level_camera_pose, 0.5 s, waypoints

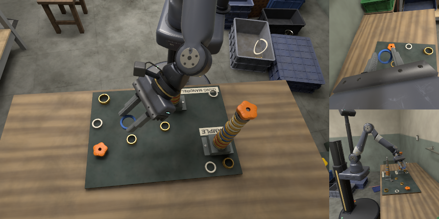R -75 473 220, -68 63 -37, -47 0 88, 41. Base. Camera 674, 4 88 47, 100 -4 0
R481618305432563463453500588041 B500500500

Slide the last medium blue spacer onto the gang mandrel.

R507590334439564453439500579030
